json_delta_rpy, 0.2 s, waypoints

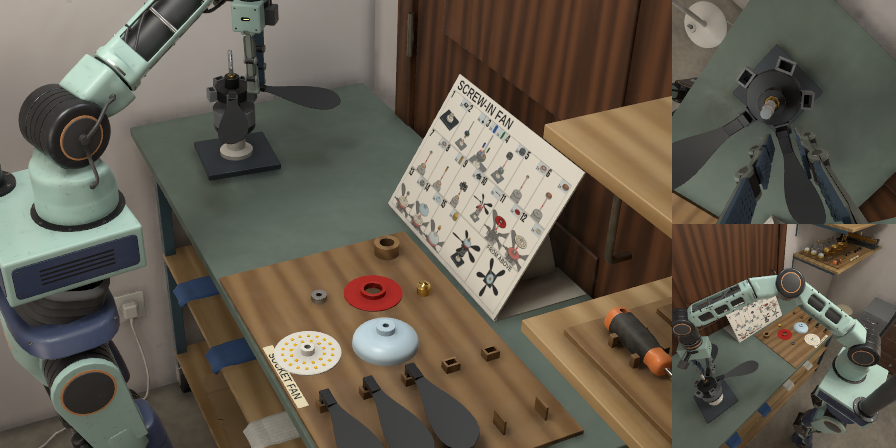R 527 376 199, 1 1 -100, 67 74 1, 31. Base. Camera -299 -1432 1122, 41 73 -54, 87 -49 -1

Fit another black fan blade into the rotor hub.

{"arm": {"position": {"x": 0.0, "y": 0.0, "z": 1.0}, "rotation": {"roll": -0.1, "pitch": -0.1, "yaw": 0.0}}, "base": {"forward": -0.1, "left": 0.2, "turn_left": 0.0}}
